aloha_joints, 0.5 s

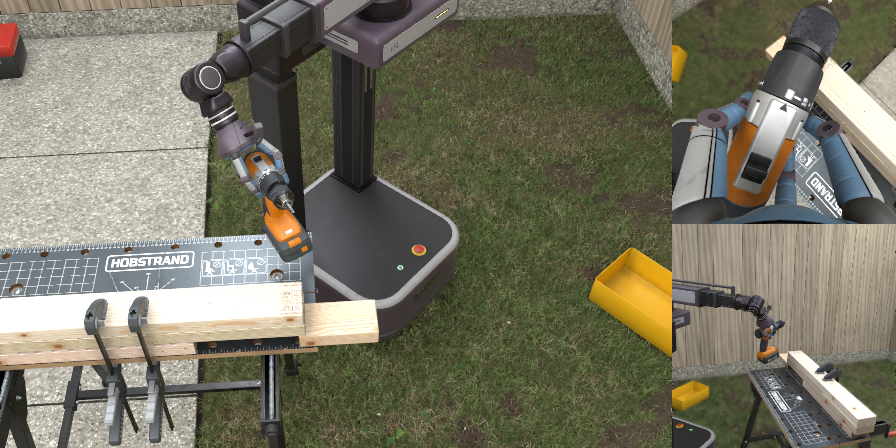R joints 88 73 84 41 -87 28, 235 -603 1038, 65 -3 -76, -35 -89 -27, 29, tips 0 -43 152, 5 13 148, -7 10 146. Torso joints 745. Camera 1116 -1350 2145, -46 51 -73, 75 66 -1
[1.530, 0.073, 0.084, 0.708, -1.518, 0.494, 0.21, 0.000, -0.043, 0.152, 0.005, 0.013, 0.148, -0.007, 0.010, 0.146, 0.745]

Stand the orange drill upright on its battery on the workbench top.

[1.415, 0.088, 0.099, 0.440, -1.540, 0.340, 0.10, 0.000, -0.027, 0.149, 0.000, -0.007, 0.141, -0.001, -0.005, 0.140, 0.747]
